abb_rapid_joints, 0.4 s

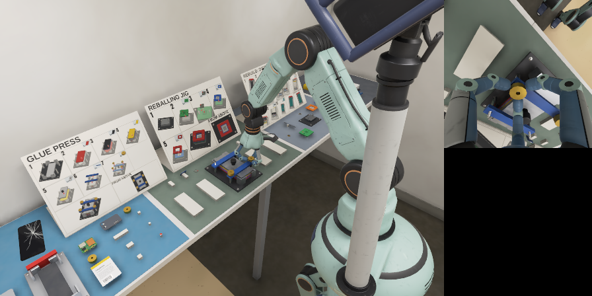R joints 14 30 112 3 31 -112, 428 -114 52, 0 0 -100, -8 100 0, 28, tips 0 -22 133, 19 11 132, -19 11 132. Torso joints 280. Base. Camera -95 710 839, 51 -62 -59, -78 -63 -1
MoveAbsJ [14.2,29.7,111.8,3.4,31.3,-111.7], vmax, fine, tool0;
g_MoveTo 28.0;
Set_thumb [0.0,-22.0,132.5];
Set_index [18.9,11.3,132.3];
Set_middle [-19.1,11.0,132.2];
Set_torso [280.0];
Set_base [0.0,0.0,0.0];

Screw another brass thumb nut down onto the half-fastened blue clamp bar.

MoveAbsJ [14.2,29.7,111.8,3.3,31.3,-163.0], vmax, fine, tool0;
g_MoveTo 22.0;
Set_thumb [0.0,-17.0,132.5];
Set_index [14.9,8.3,132.3];
Set_middle [-15.1,9.0,132.2];
Set_base [-0.1,0.1,0.0];
